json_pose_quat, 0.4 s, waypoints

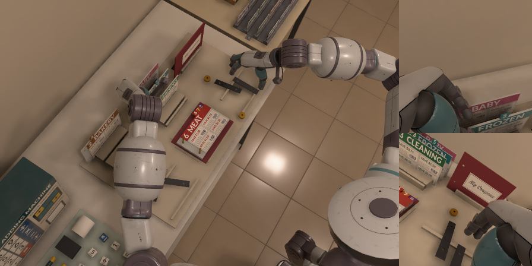R 718 -332 76, -1 1 -100, 99 14 -1, 103, tips 22 -3 153, 29 119 156, 6 122 154. L 924 16 144, -1 -46 -89, -99 -14 9, 16, tips 21 -40 153, 30 -76 154, 5 -76 155. Base. Camera 413 494 1386, 20 -37 -91, -76 -64 9
{"right": {"position": [0.718, -0.332, 0.076], "rotation": [0.006, -0.656, -0.754, -0.001], "gripper": 0.103, "thumb": [0.022, -0.003, 0.153], "index": [0.029, 0.119, 0.156], "middle": [0.006, 0.122, 0.154]}, "left": {"position": [0.924, 0.016, 0.144], "rotation": [0.184, 0.741, -0.628, 0.148], "gripper": 0.016, "thumb": [0.021, -0.040, 0.153], "index": [0.030, -0.076, 0.154], "middle": [0.005, -0.076, 0.155]}, "base": [0.000, 0.000, 0.000]}

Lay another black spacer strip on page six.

{"right": {"position": [0.716, -0.333, 0.036], "gripper": 0.099, "thumb": [0.021, -0.002, 0.153], "index": [0.030, 0.117, 0.155], "middle": [0.006, 0.118, 0.154]}, "left": {"position": [0.924, 0.016, 0.111], "rotation": [0.184, 0.741, -0.628, 0.149]}}
